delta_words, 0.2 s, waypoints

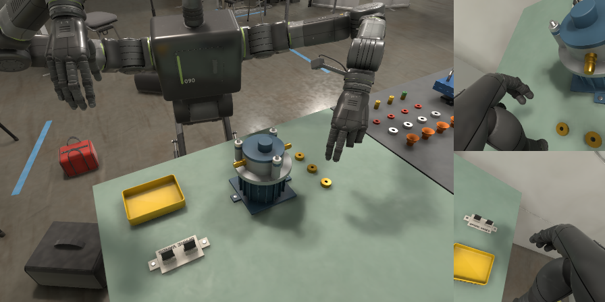R -298 288 559, 0 100 0, 17 0 -99, 96, tips 15 -12 123, 21 106 124, 4 106 125, -13 107 122, -28 104 102. L 248 478 565, 0 100 -1, 40 1 91, 64, tips 15 -9 125, 24 -88 126, 6 -88 126, -10 -40 66, -21 -39 59. Base. Camera 1417, -3 65 76, 100 5 0

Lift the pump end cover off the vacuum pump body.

R near 1t500500500 L left 10 up 53 near 1 cw 2 close 11t500496500i500507500m500507500r500500500l500501499 B500500500
